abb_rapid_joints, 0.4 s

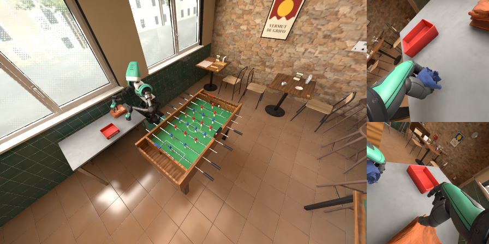R joints 42 31 -40 110 42 -66 10, 530 -34 154, 16 13 -98, 75 63 21, 41, tips 15 8 125, 15 85 126, 6 44 75, -10 40 66, -21 39 59. L joints 28 53 -46 127 19 -78 62, 437 170 48, 0 -1 -100, -100 -6 0, 12, tips 15 -32 124, 21 -58 126, 4 -59 125, -13 -53 122, -28 -54 110. Torso joints 260. Base. Camera 635 1816 1436, -41 -53 -74, -74 67 -6
T_ROB_R: MoveAbsJ [42.5,31.1,-39.8,110.4,41.9,-66.0,9.8], vmax, fine, tool0;
T_ROB_R: g_MoveTo 41.4;
T_ROB_R: Set_thumb [14.8,7.8,124.6];
T_ROB_R: Set_index [15.3,84.8,125.5];
T_ROB_R: Set_middle [6.2,43.5,74.6];
T_ROB_R: Set_ring [-10.0,40.2,65.9];
T_ROB_R: Set_little [-21.4,39.1,59.3];
T_ROB_L: MoveAbsJ [27.6,52.6,-46.4,126.8,19.2,-77.7,62.0], vmax, fine, tool0;
T_ROB_L: g_MoveTo 11.6;
T_ROB_L: Set_thumb [15.3,-32.1,124.5];
T_ROB_L: Set_index [21.3,-58.5,125.8];
T_ROB_L: Set_middle [4.5,-59.0,125.0];
T_ROB_L: Set_ring [-12.5,-53.3,122.2];
T_ROB_L: Set_little [-27.6,-54.0,109.5];
Set_torso [259.6];
Set_base [0.0,0.0,0.0];

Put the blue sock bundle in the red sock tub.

T_ROB_R: Set_thumb [14.9,7.7,124.6];
T_ROB_R: Set_index [15.4,85.0,125.5];
T_ROB_R: Set_little [-20.7,39.2,59.0];
T_ROB_L: MoveAbsJ [30.9,51.1,-45.0,125.5,21.5,-79.5,59.7], vmax, fine, tool0;
T_ROB_L: g_MoveTo 7.8;
T_ROB_L: Set_thumb [15.3,-33.7,124.7];
T_ROB_L: Set_index [21.1,-56.2,125.8];
T_ROB_L: Set_middle [4.5,-58.3,124.7];
T_ROB_L: Set_ring [-12.5,-52.6,122.0];
T_ROB_L: Set_little [-27.6,-53.9,109.5];
Set_base [-0.2,0.1,0.0];
